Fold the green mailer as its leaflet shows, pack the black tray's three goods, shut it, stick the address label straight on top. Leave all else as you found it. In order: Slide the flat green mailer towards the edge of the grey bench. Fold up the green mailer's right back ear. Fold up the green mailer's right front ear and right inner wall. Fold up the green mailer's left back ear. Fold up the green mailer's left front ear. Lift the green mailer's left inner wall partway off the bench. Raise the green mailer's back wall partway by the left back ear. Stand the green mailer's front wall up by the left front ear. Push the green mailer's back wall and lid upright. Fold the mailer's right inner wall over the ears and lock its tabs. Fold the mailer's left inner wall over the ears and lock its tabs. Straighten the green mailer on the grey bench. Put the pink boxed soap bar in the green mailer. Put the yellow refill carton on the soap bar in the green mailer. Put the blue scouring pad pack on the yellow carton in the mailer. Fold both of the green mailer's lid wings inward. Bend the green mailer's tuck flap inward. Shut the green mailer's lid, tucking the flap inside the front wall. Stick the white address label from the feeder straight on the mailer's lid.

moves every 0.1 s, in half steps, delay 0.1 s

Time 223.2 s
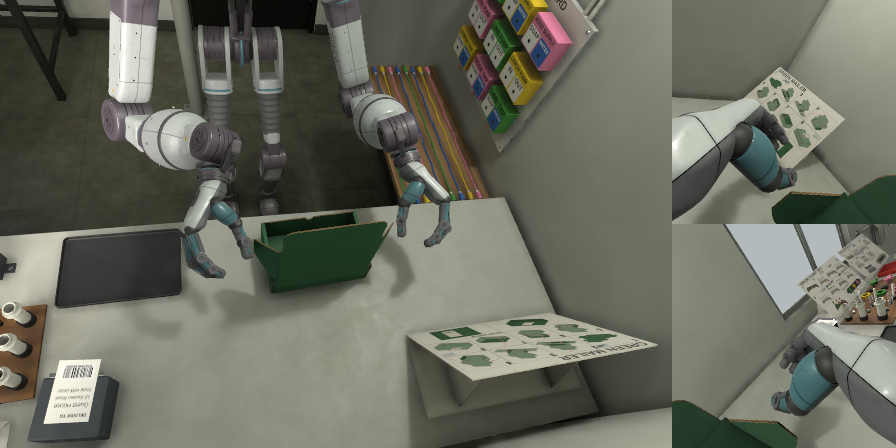C559 R479700343561544434427499431047t521525653i530592655m506592654e392738463 L578702366474545414404501529047t521476653i530409655m506408655e557743517

R522498510500482500500t501497500i500502500m500502500 L471500505498518498500t500503500i500498500m500498500
R522500504500474502500t501498500i500501500m500501500 L472500497500528498500t500502500i500499500m500499500e562478526
R518502501500472502500t501497500i500502500m500502500 L479500492500528500500t500504500i500498500m500498500e574472520
R516502499500474500500t500497500 L485498491500526500500e567472513
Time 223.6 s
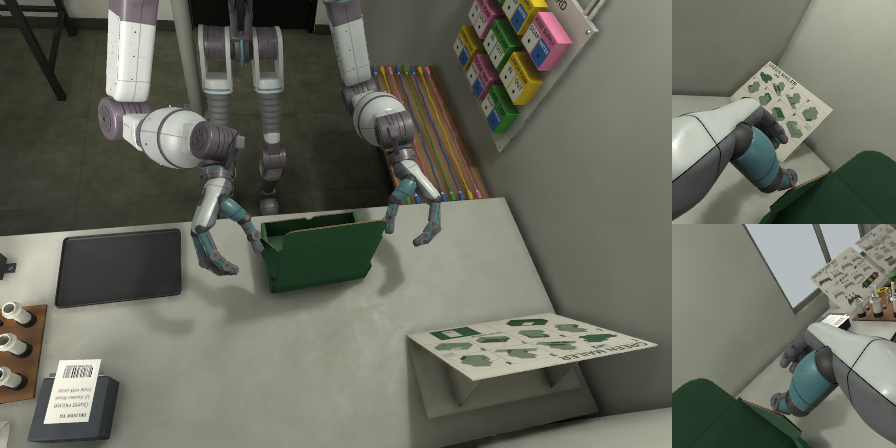C559 R484700345568545442436498423050t521523653i530593655m506593654e389737462 L572702367465545418409503541050t521477653i530407655m506407655e562742520

R516502499500474500500 L487502492500526500500t500503500
R515496497500476500500 L487496492500524500500
R515498497500478500500t500499500i500499500 L487498492500522500500
R515500497500478500500m500499500 L487498492500522500500t501502500
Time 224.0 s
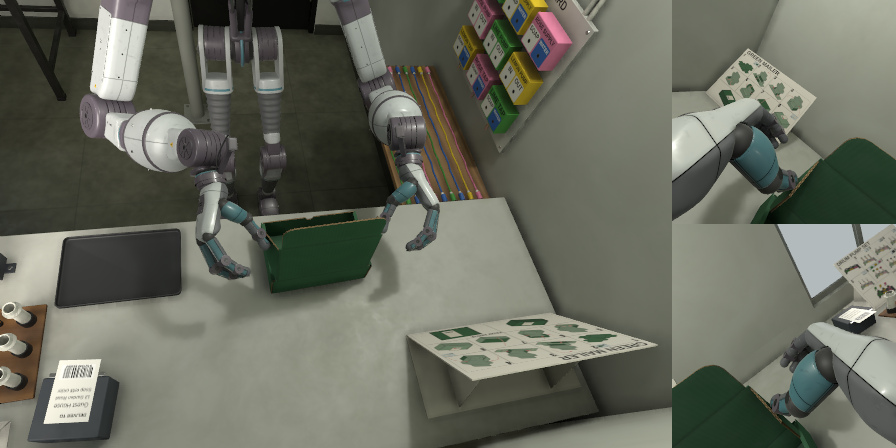C559 R489700345578545456452497413053t521521653i530595655m506595654e380732457 L568702366450545426418503557053t521478653i530405655m506405655e575736522

R513500496500478500500e460470474 L487500492500522500500m500501500
R513500496500480500500 L490500490500520500500
R508500500500488500500 L493500495500512500500
Lt502503501
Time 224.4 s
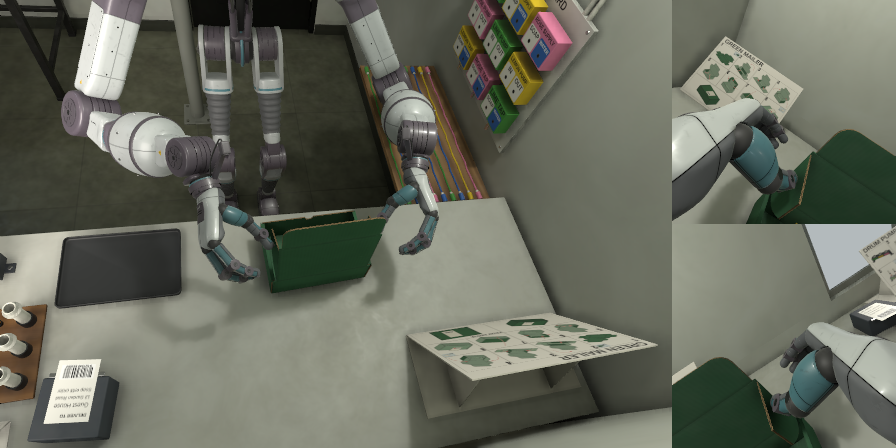C559 R492700345583545468466497406051t521523653i530594655m506594654e373726452 L565702364440546435428503569052t521478653i530405655m506406655e586729522

Rt501497500
hold
hold
hold
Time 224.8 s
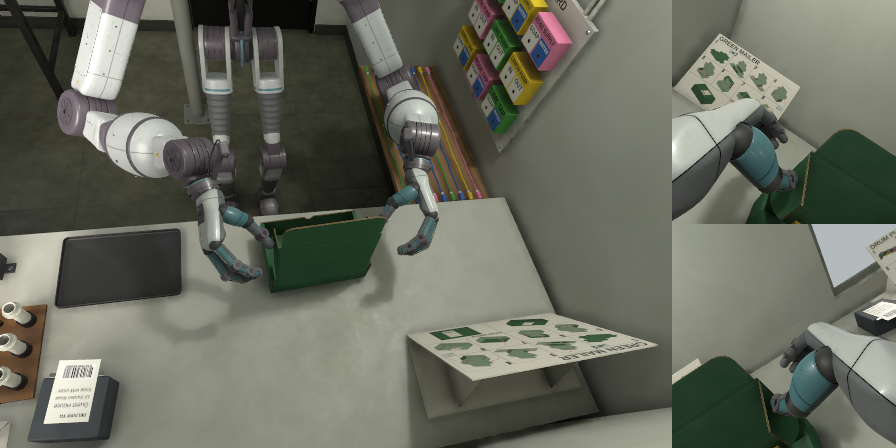C559 R492700345584545470468497405051t521522653i530594655m506594654e372726452 L565702364438546436429503570052t521478653i530405655m506406655e587728522

Rt502497500 Lt503502500
Ri500499500 Li500501500m500501500
R510500500500490500500t501500501 L489500496500508500500t501499500
R526500503502474500500t501507500i500495500m500498500 L473500491500524500500t501493499i500505499m500502499
R536500501504468501500t501516498i500489498m500494499 L466498485502530500500t501484497i500510498m500505498
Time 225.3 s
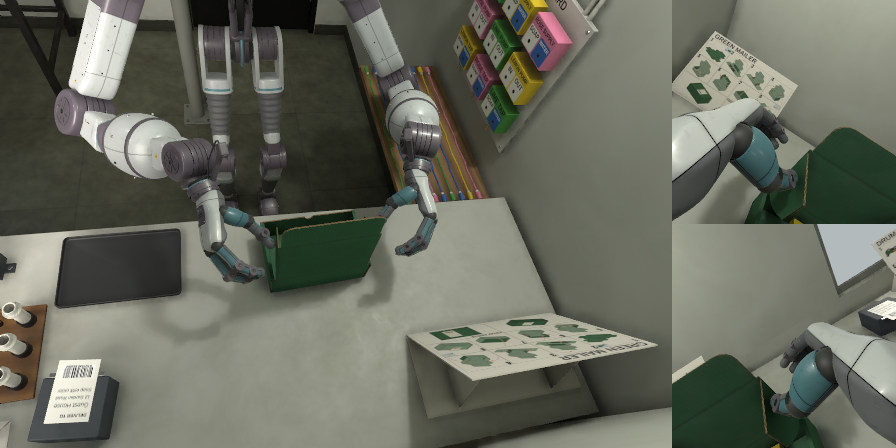C559 R494700346585545475473497404049t521524653i530593655m506594654e371725451 L563702364435546439433503574049t521476653i530406655m506407655e589727521

R540500495506472501500t503526494i500481496m500489498 L467500480506526501500t503474494i500518497m500510498
R542500496506474501500t503523494i500483496m500489498 L465500479506524501500t503478494i500516497m500510498
R541500500502476500500t502517495i500486497m501490498 L463500481504524501500t503479494i500516496m500511498
R544500502500478500500t502509498i500490498e504466460 L459498482502522500500t503487496i500512497m500506499
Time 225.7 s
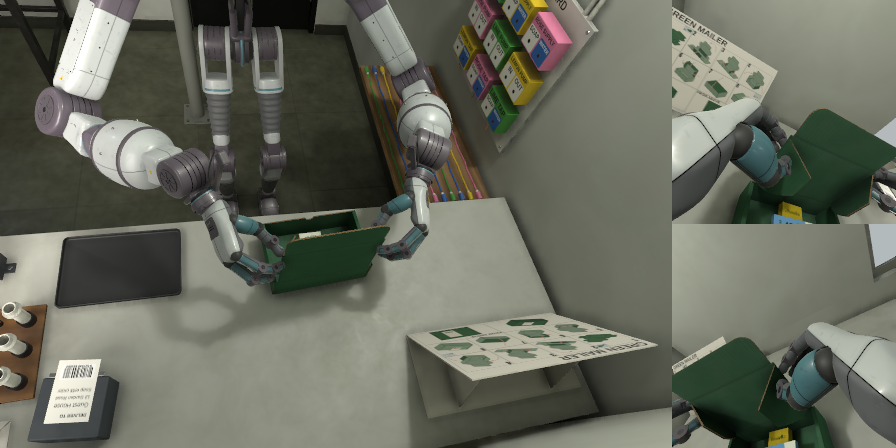C559 R502700346588547495494500400011t522549648i530578652m506582653e367715441 L555702360424547455449500586011t522451647i530422652m506417652e598719515

R546500503500480500500t501499501i500496499m500499500 L459498480500520500500t502491498i500511497m500507499
R547500501500480500500t502501500i500495498m500499500 L459500480500518500500t502495499i500511497m500506499
R545500500500482500500t502499501i500497499m500501500 L459502480500518500500t502494499
R535500497500484500500t502506498i500495499m500499500 L469500482500516500500t503489496i499513495m500505498
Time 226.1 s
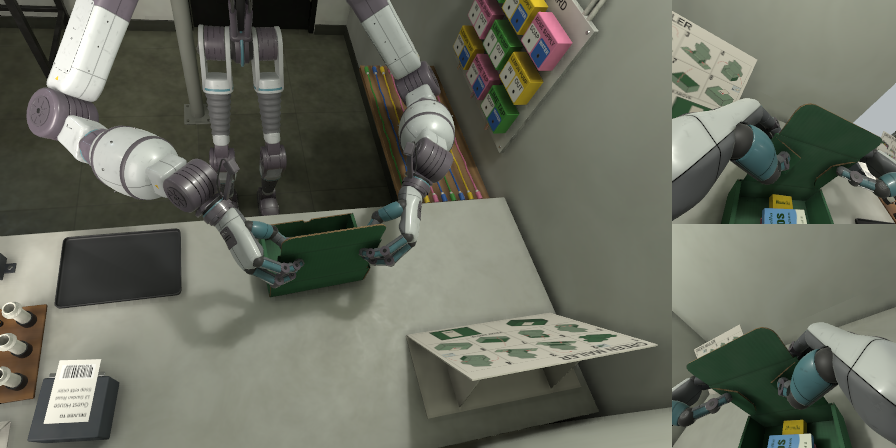C559 R511700347588547508509500400006t521550648i530575651m506579652e369709433 L547701357419547466462500592003t522447647i530425652m506422652e600715508

R529500499500488500500t503513496i500490498m500495499 L472500485500514500500t502490496i499513496m500504499
R520500502500492500500t504516495i500486497m500492499 L477500492t503488495i500514495
R513500505t503515495i500487496 L484502497t503485495i500517495m501507499
Rt500504499i500496499m500499500 L492500500500502500500t502493498i500508498m500504499
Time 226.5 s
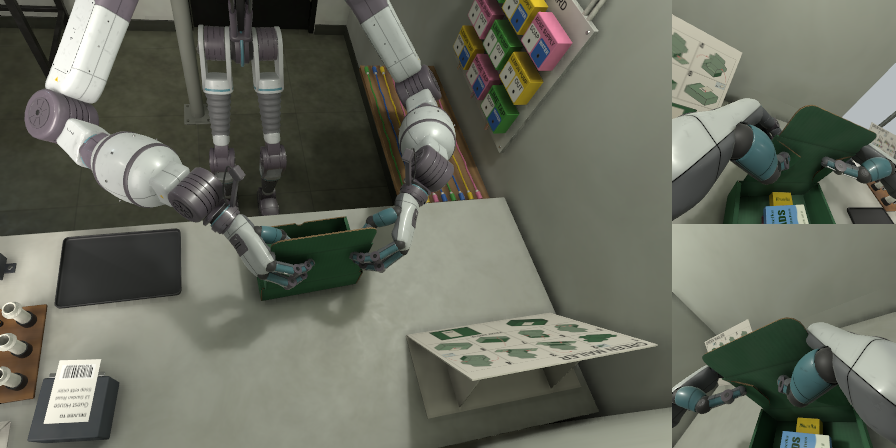C559 R515700346587547515516500401000t523554647i530572652m506574652e371705428 L543701354416547473469500595002t522447647i530425652m506423652e599714502

R506496501t499499500i500501500m500502500 L494496499t500499500i499500500m500501500
R504486499t499499500 L494486497t500499499i500500499m500500499
R502472498m500501500 L498472498t501498499i500502499m500502499
R498460500 L502460500i500502499m500502499
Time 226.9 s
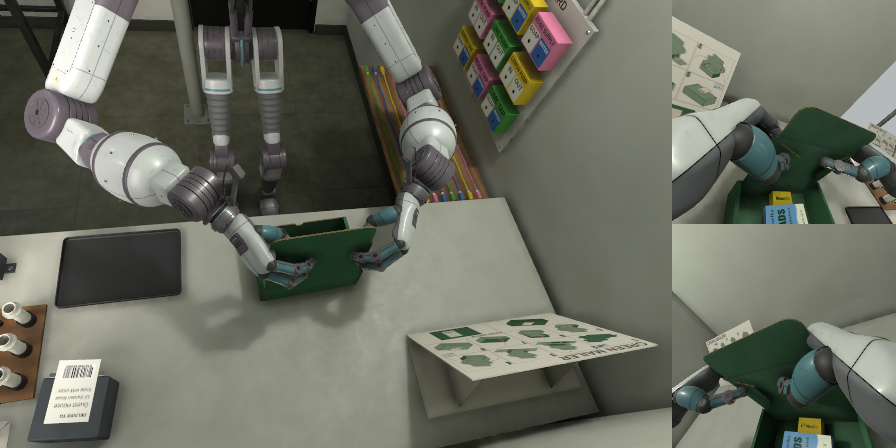C559 R516698346587546515517500401002t521552648i530573652m506576652e371705427 L543699354416547474470500595004t521448648i529424652m506423653e599713501

R494454501m500501500 L507454505t501499499i500501499m500500499
R488454500t500497500i500504500m500504500 L511454506500498500500t501502500i500497500m500497499
R482454499500502502500t501498500i500501500m500502500e486478489 L517454507500496500500t502499499i500499500m500500499
R471460494500504500500t500496500i500503500m500503500e477476494 L529458508t502501499i500496500m500497499
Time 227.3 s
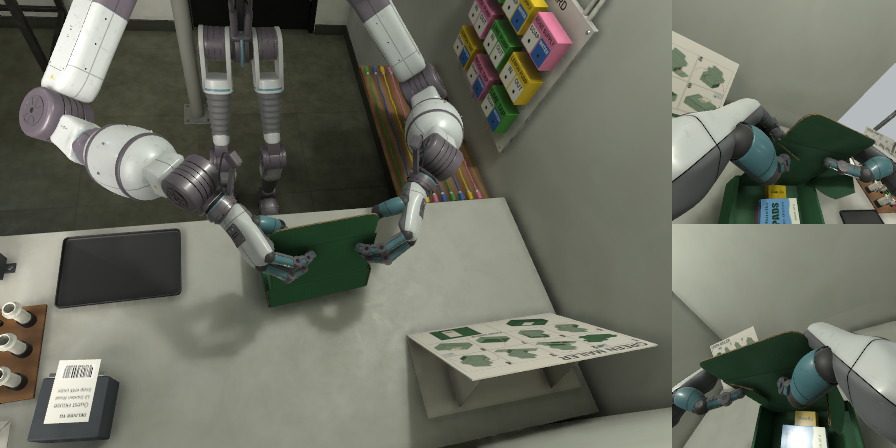C559 R514688346587547515516500401006t521551648i530575652m506579652e371701425 L544690355416547473469500595009t520451648i529423652m506420652e601711499

R455468489t500499500i499500500m500499500 L543464510t502498499i500499500m500500499
R437478486t500494502i500505501m500504501 L560480515500498500500t500503500i500497500m500497500
R424492484500502500500t500497501i500501500m500501500 L576494520t499509503i500498501m500499501
R416504482500506500500t500494501i500504500m500505500 L583506522500496500500t499516505i500493502m500494503
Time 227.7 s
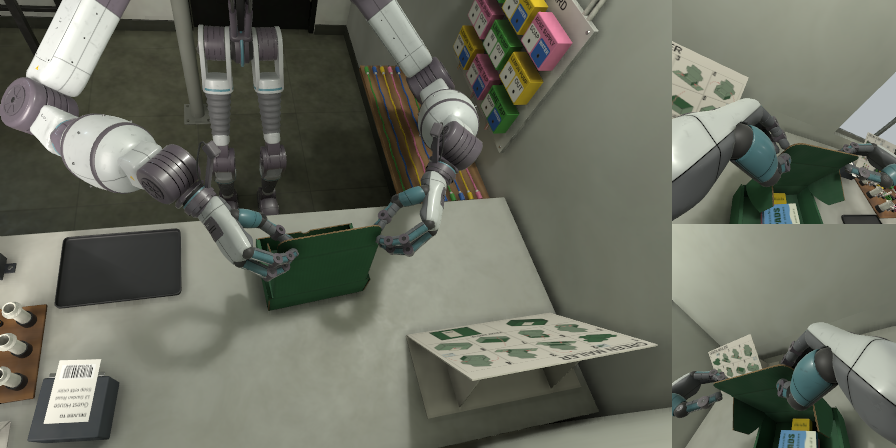C559 R503682344588547513514500401013t521547649i530578653m506582653e363696425 L555684358417547471467500595011t522451647i529420652m505418651e606706502

R416512482500508500500t500490502i500506501m500507501 L583512522500492500500t500516505
R439514486t500488503i500508501m500506501 L560514515t500512503i501495501
R473506493500502500500t500489503i500506501m500502501 L528506505500496500500
Rt500492502i500503501m500499501
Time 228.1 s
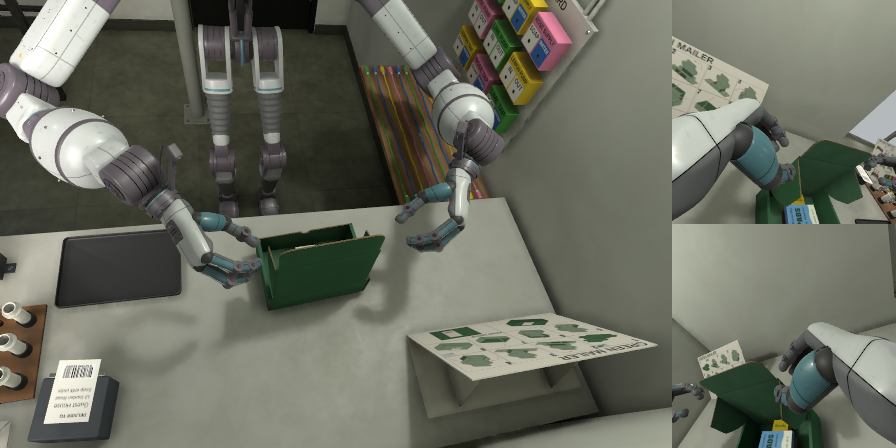C559 R488684340588547509510500401030t521536651i530585654m506588653e352694431 L570686362418547468464500593034t521469653i530414654m505413654e611704510

L500502498500500500500t500502500
hold
hold
Rt500499500
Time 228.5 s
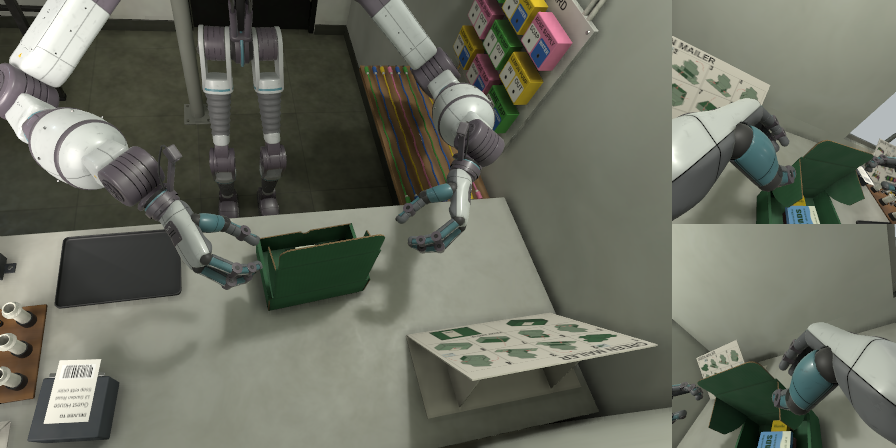C559 R488684340588547509510500400037t521530653i530587654m506587654e352694431 L570686361418547468463500593037t521471653i530413654m505413654e611704510

L498498502
R500498502 L497496504
R499498504 L499496504
R499498504
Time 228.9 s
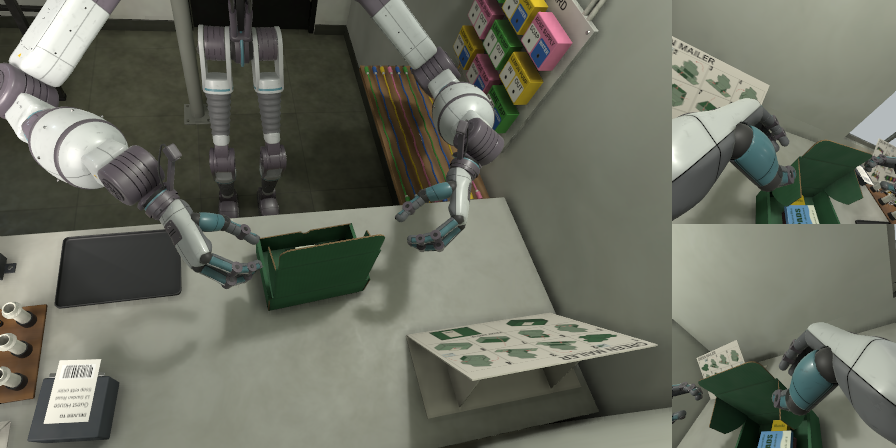C559 R488684340588547509510500400037t521529653i530587654m506587654e352694431 L570685362418547468463500593037t521471653i530413654m505413654e611704511

hold
hold
hold
R501478496492496513500t500502500i500498500m500497500 L510510481498512491500t500504500i500496500m500496500
R501456494483492527500t500504500i500496500m500495500 L517522465495526481500t500507500i500493500m500493500
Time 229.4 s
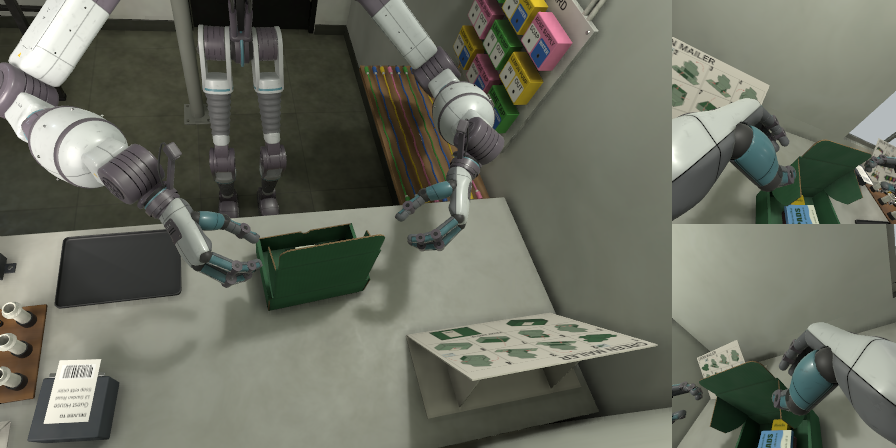C559 R488684341588547509510500400037t521529653i530587654m506587654e351694432 L570685362418547468463500593037t521471653i530413654m505413654e611704511

R502444490480492533500i500496500e502436456 L521526455496532479500t500510500i500490500m500490500
R503450493480492533500t500503500i500496500m500495500e506438456 L520530457496530477500t500511500i500489500m500489500
R511450494480494533500t500503500i500496500m500495500 L520526457496530477500t500510500i500490500m500490500
R521450498480494533500t500503500i500496500m500495500 L518524461496530477500
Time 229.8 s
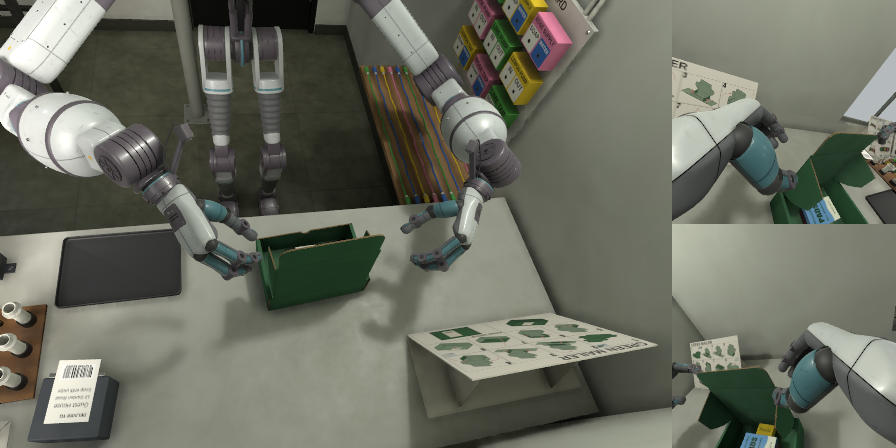C559 R488675339575566505517489402029t521533653i530582654m506582654e352683423 L574691354421558483484507598057t521481653i530403654m505403654e609700497

R540456502482498533500t500503500i500496500m500495500 L511530461494530478500
R557462503482502533500t500503500i500495500m500495500 L503536462492528478500
R566466504481504535500t500503500i500495500m500495500 L491546464488528477500
R568466507479504535500t500504500i500495500m500495500e576450445 L482548466486528479500
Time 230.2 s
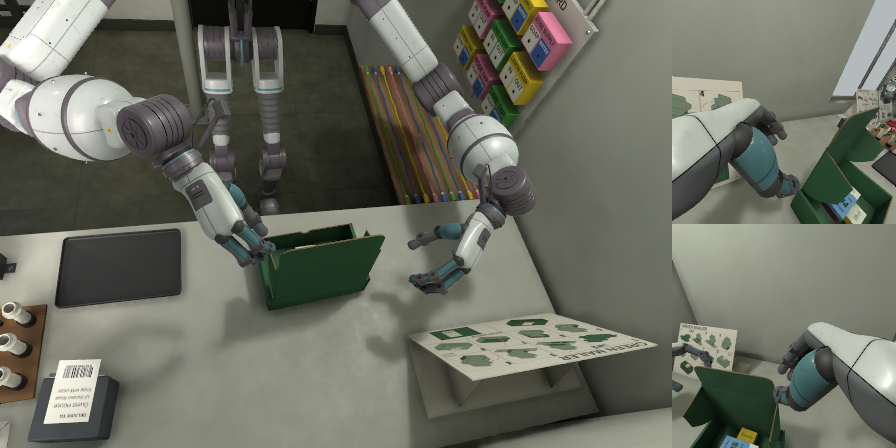C559 R495666339557582496522480405019t521536653i530577655m506575654e362674413 L576699347428570498509512599070t521487653i530397654m505397654e605696481

R569472511478506532500t500504500i500495500m500495500e578452452 L477550469486528479500
R571482513478508530500t500504500i500495500m500495500e584458457 L477550469486528479500
R574494520476508530500t500504500i500495500m500495500 L476550467484528479500
R577506525476510528500t500504500i500495500m500495500 L471554470485528481500
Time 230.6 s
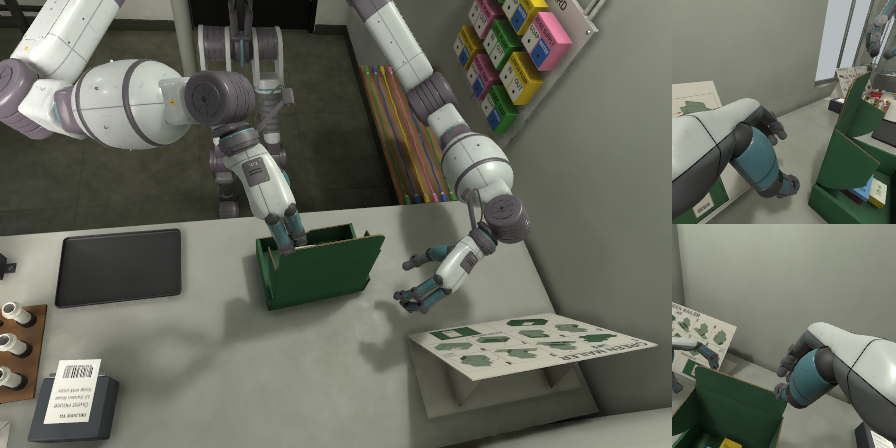C559 R509661340535591480524471408009t521541653i530571655m506569655e379664402 L573710340440580504532520593070t521487653i530397654m505397654e598694469

R580510527474512528500t500504500i500495500m500497500 L458548476485528485500
R576510527475512526500t500504500e598476478 L438542484484530489500
R548506517483508515500t500504500 L425544490483532493500
R515502507t500504500 L420540493483534495500
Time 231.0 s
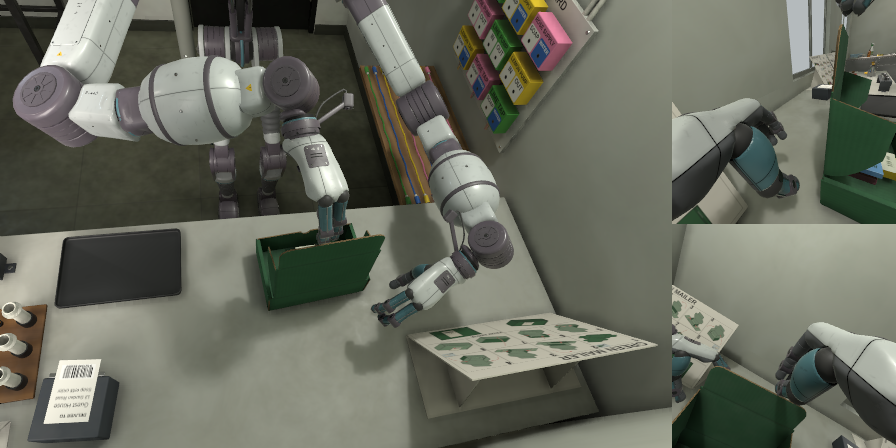C559 R525662345514591461524459412000t522546653i530565655m506564655e399659396 L564721335450587506554525580070t521487653i530397654m505397654e590694459

Rt500504500 L414542492482534497500
Rt500501500i500498500 L416540490484534497500
Rt501508497i500493497m500497498 L431536497488534498500
Rt502520492i499485493m500493496 L446526504492536499500
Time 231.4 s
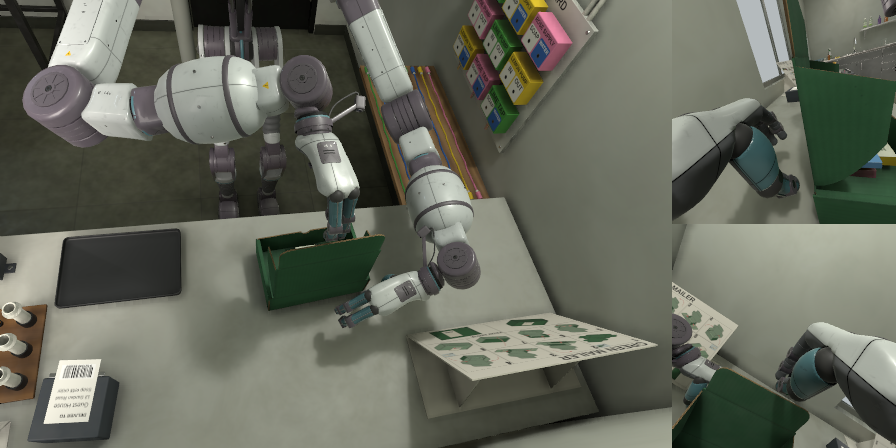C559 R526662345511590458523457413000t522549653i530565655m506564655e402659396 L546730333454589507573533560070t521487653i530397654m505397654e579696452

Rt503524490i499483492m500492496 L456520508496538497500
Rt502516494i500489495m500497498 L460514509500536498500
Rt502507498i501494498m500500501 L475508505502522500500
Rt501499500i501499500m500503502
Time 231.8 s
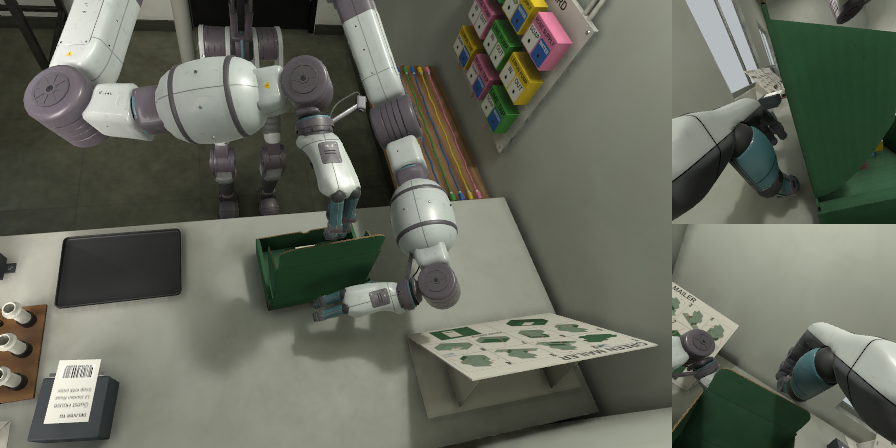C559 R527662345511590458524457413000t521552652i529564654m506560652e402658396 L536735335458589515586535536070t521487653i530397654m505397654e569691441

Rt500498500i500499500
Ri500499500
hold
Rt501507498i500496498m500498499
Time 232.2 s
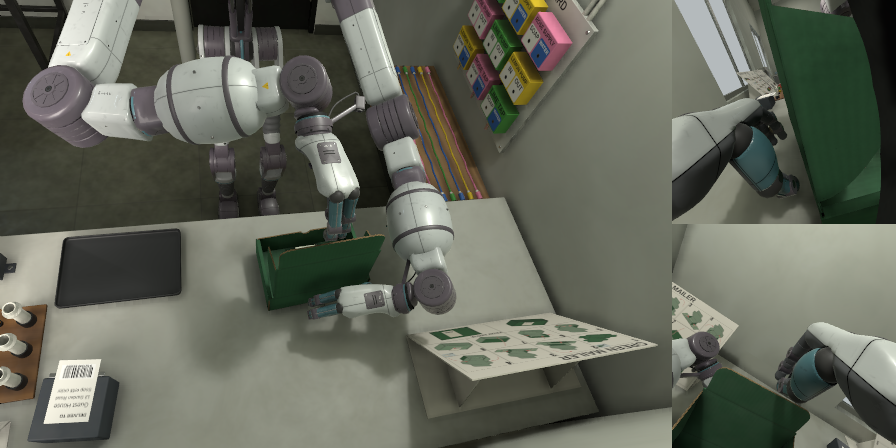C559 R527662345512590458524457413000t521549652i530564655m506563654e402659396 L535735335458589517587535534070t521487653i530397654m505397654e567689440

R498500498t503520492i499487494m501494497 L498502498
R498500498t503524490i499484493m501493496 L500502498
Rt502515494i499490496m500496498
Rt501506497i499495498m500499499
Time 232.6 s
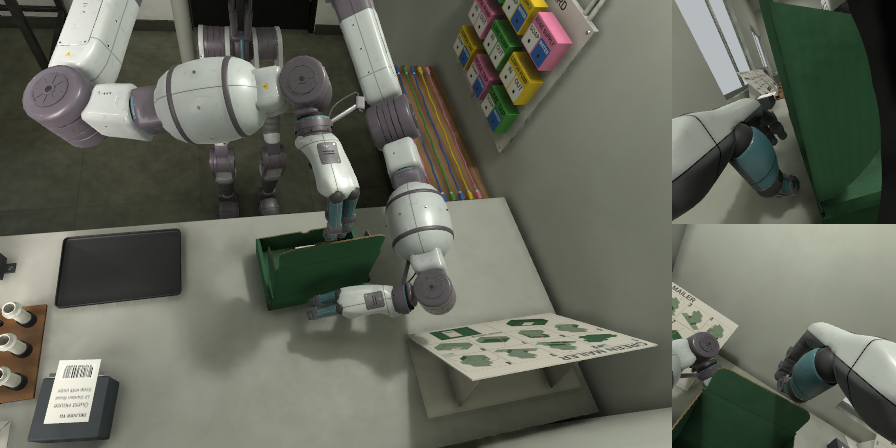C559 R526662345512590459524457413000t521552651i531563654m506561653e402659396 L535736335458589517587535534070t521487653i530397654m505397654e567689439

Rt500499500i498501500m500502501
Rt500497500i499502500
R500508500502500500500i500501500m500502501 L499500504
R500520498504500503500 L498500510
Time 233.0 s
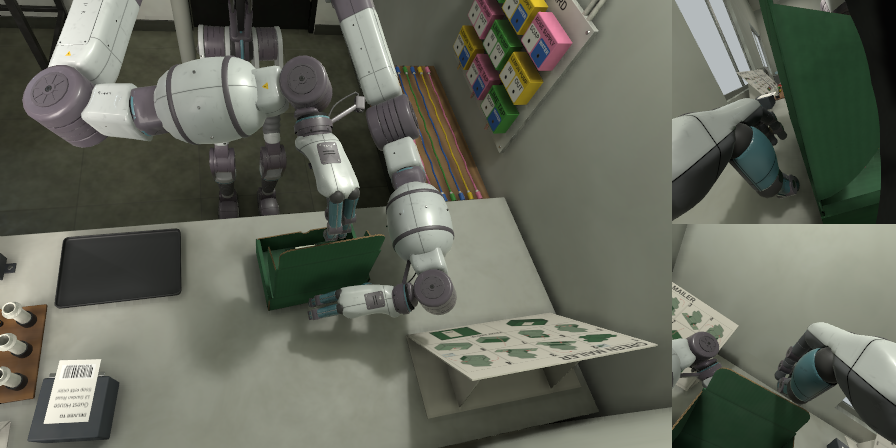C559 R526662345512590458524457413000t520550651i531564654m506562654e402659396 L535736335458589517587535534070t521487653i530397654m505397654e567689439

R502526498504500503500t501505499i500496499m500499499 L497502516
R502522498502500500500t502518493i499488495m500494497 L497502516
R500518498t504530486i498480490m501490494 L496500511500500500500
R500516498t503523490i499484493m501492496 L497498506
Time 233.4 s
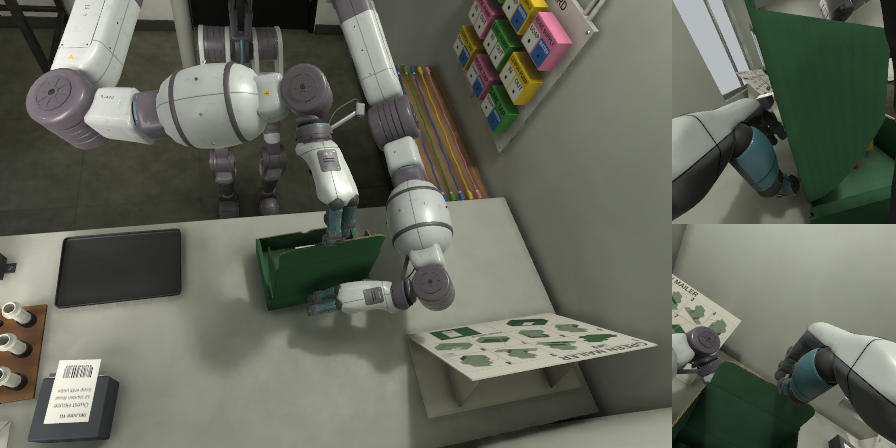C559 R527667345511591461524459412000t520551651i531563654m506562653e402661396 L534736338458589517588534534070t521487653i530397654m505397654e569692443

R497516506496500499500t503514494i500490496m500496498
R495512517489500496500t502507497i500495498m499498499e485510505
R492512529481500494500t500499500i497503501m499501501e476516508
R489520539471500492500t500494501i499504501m500502501e471530513
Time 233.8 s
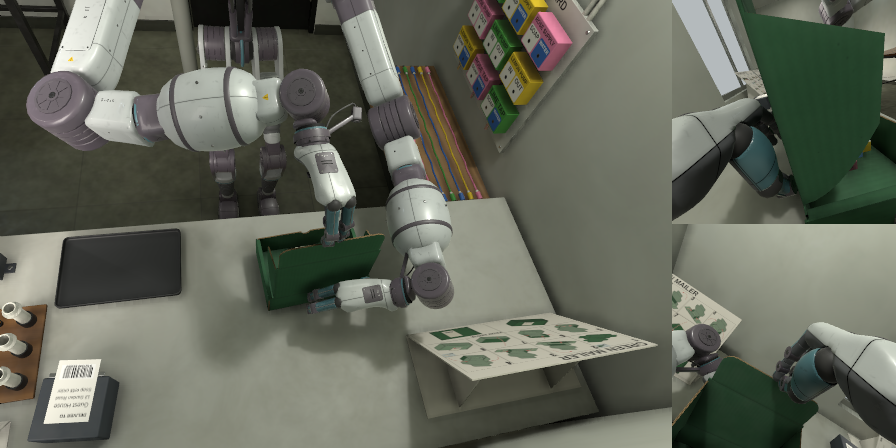C559 R526670346512590457523455414000t520554650i533561653m505562653e401663397 L534736338458589517588534534070t521487653i530397654m505397654e570693444

R488528542467500492500i500503501e470542517
R489536539465500491500e472546519
R490544533465500489500t501504499i499497499m500497499e476548522
R492554529467500490500t503518494i498487495m501491497e477552522
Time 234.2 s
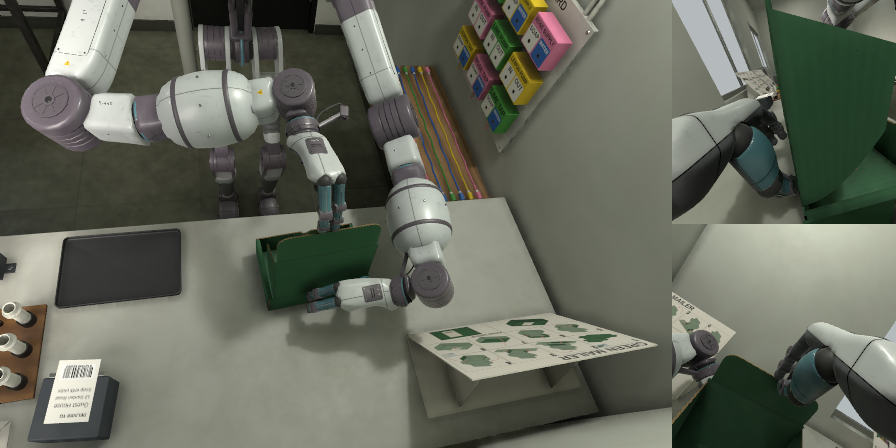C559 R524672354517575436520434427000t519549651i532565655m505566654e395670400 L534735339458589517588534534070t521487653i530397654m505397654e570693444

R494562523469500492500t505530487i498479490m501485493e481554525 Le508498501
R495566515469500492500t504525489i498482491m502485494e485554526
R496552511469500490500t504516493i501486494m501493497e490544522
R497544516475500491500t505509496i506491496m501496498e494534519
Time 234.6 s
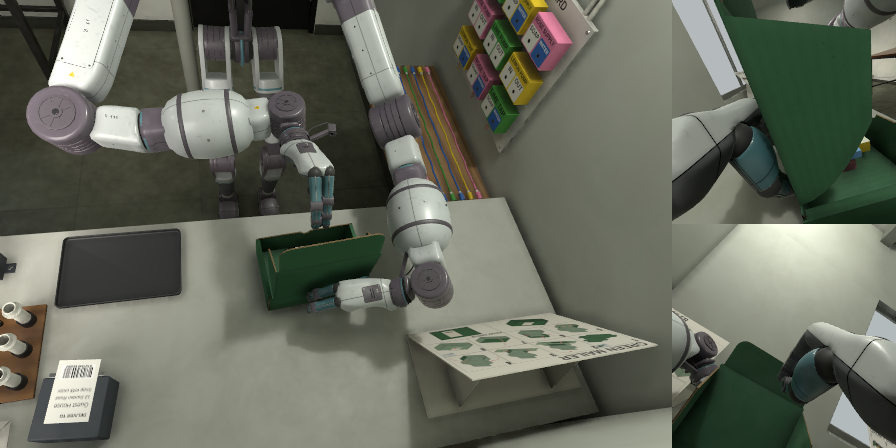C559 R522681359521555420515417447000t516554649i525564654m504563653e391681405 L534736338459589517588534534070t521487653i530397654m505397654e570693444

R497546514481500494500t504502499i506496499m500499499e497530518
R499544506484500497500t501494501i500502501m500501500e499526514
R502544498490500498500t500493502i499504502m500502501e502524513
R503540493e502518509
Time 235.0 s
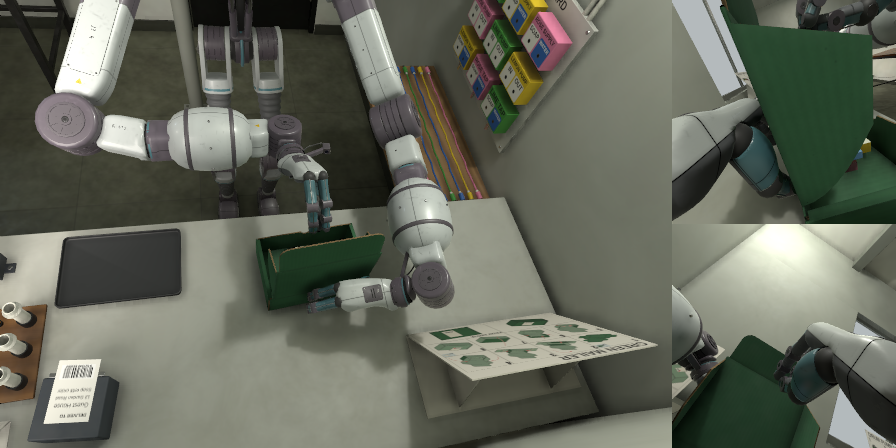C559 R522690361524541412511409461000t519553649i532564654m505563654e390687409 L534735338458589517588534534070t521487653i530397654m505397654e570692444

R501510492506500501500t501503500i500497499m500499500
R500474500522500504500t503518494i499486494m501494497
R500444502533500508500t505530487i498479490m501490495e498460479
R500434498537500511500t504525488i497482491e503448472
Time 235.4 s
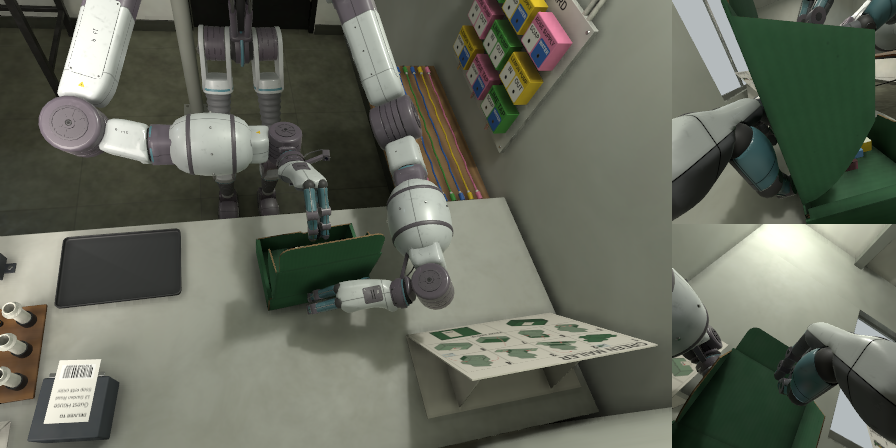C559 R522692360523546414512411456000t520552650i532563654m505563654e390688409 L534736338458589517588534534070t521487653i530397654m505397654e571693444

R502440488537500511500t504517492i501487494m501494497e509448473
R506450481537500511500t505510496i506491497m501497499e515452474
R505452487537500509500t504504498i504495498m500501500e517454477
R500454502537500509500t501485502i501514503m499513502e518458479
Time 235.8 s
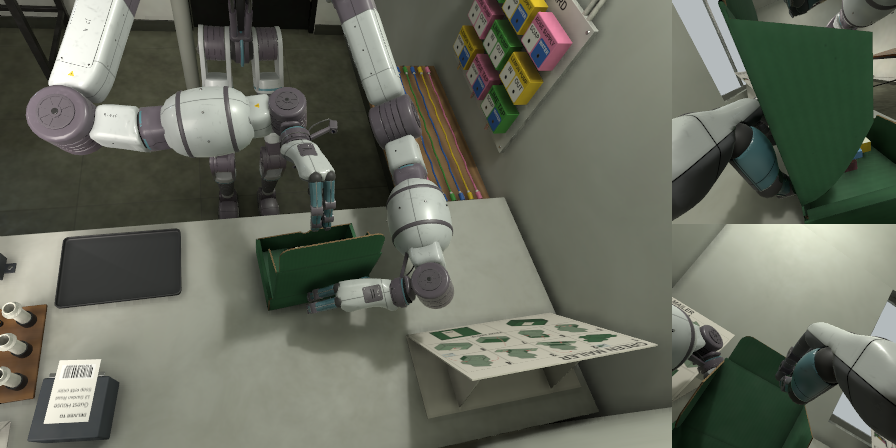C559 R523681359519568430518427434000t519555649i531563654m505562654e392677404 L534736338458589517588534534070t521487653i530397654m505397654e570693444

R500462502535500509500t500464503i502533504m497534504e519460483
R505476485533500510500t500460503i503540503m500535502
R508486467531500510500i499525499m502523499
R509492461531500508500t500488500i497511498m502510498
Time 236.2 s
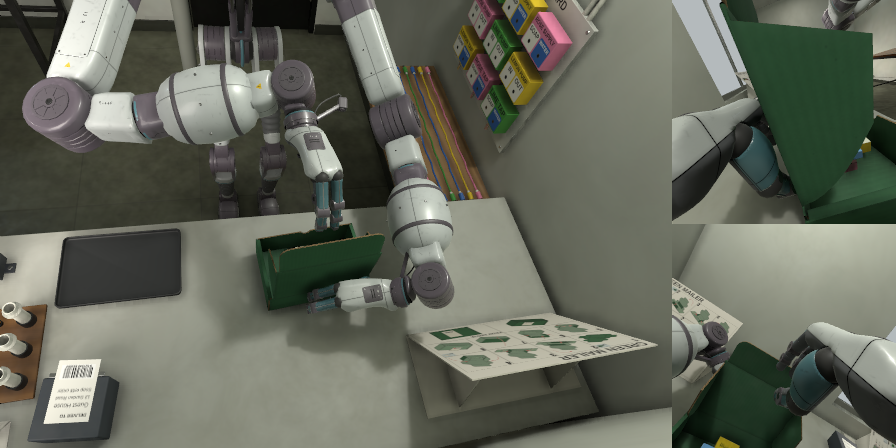C559 R523674358514585450522448418046t520525652i534592658m503592657e396669400 L534735338458589517588534534070t521487653i530397654m505397654e570692443

R509492461531500508500t501497500i497502498
R511488461529500508500m500501499
R509488461529500508500t501501500i499499499m501500499e533468488
R509492461529500508500t501501501e535468488
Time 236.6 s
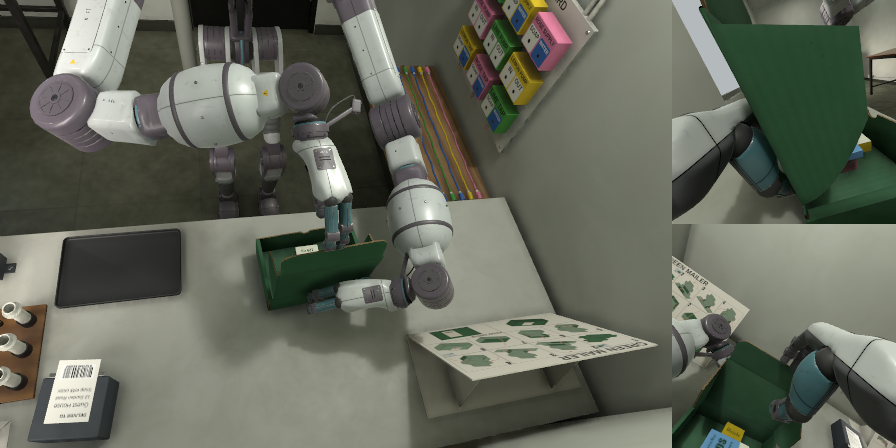C559 R525672351508595471525470408068t520513652i531602655m505601655e403664397 L534736338458589517588534534070t521487653i530397654m505397654e570692444

R508494471523500506500
R505498487t501501501
Ri500499500
Rt500501500i500498500
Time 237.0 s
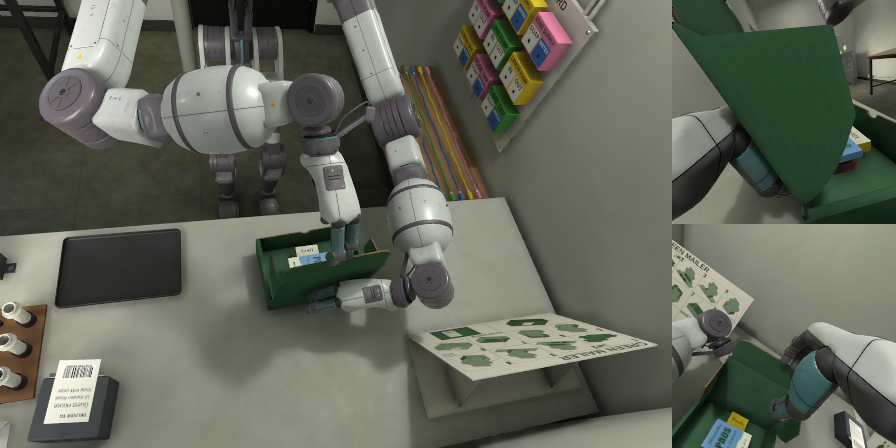C559 R526671346503599487526487404066t521514653i530602655m506600654e409659396 L534736338458589517588534534070t521487653i530397654m505397654e570693444

Rt500501500
hold
hold
R500502498
R502502498m500501501
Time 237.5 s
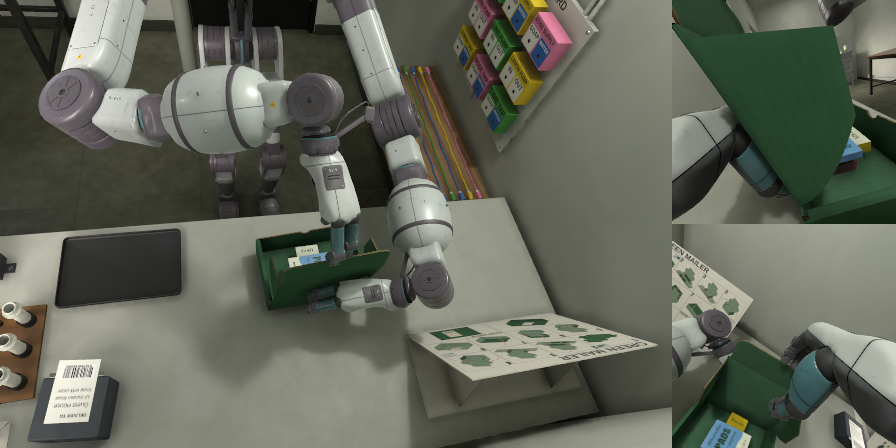C559 R526671346504599486526486405064t521515653i530600655m506600654e408659396 L534736338458589517588534534070t521487653i530397654m505397654e570693444

Ri499499500
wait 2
R513506454516500503500i500499499
R522510415529500508500
R520518428523500506500m500502501
